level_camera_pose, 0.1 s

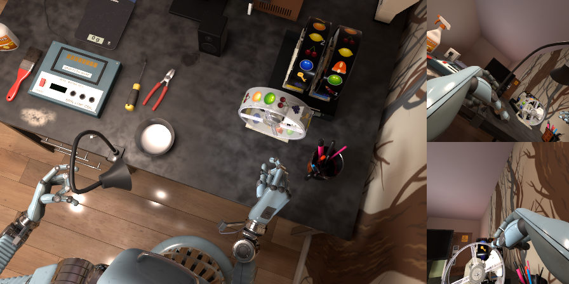R 157 1128 238, -6 40 91, 56 -75 36, 0, tips 17 73 126, 17 105 128, 7 68 81, -9 63 72, -20 61 62. L -430 1236 195, 100 9 1, -2 29 -96, 51, tips 16 -38 127, 16 -141 127, 7 -69 82, -9 -63 72, -20 -61 63. Camera 1381, 0 96 26, 100 0 0
R539782310494540591556425536000t500500500i500500500m500500500r500500500l500500500 L393809299600509501498529404051t500500500i500500500m500500500r500500500l500500500

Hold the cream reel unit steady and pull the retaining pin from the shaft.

R539788310494540591556425536000i499499500m500501501l501500500 L392814299600509501498529404051l501500500
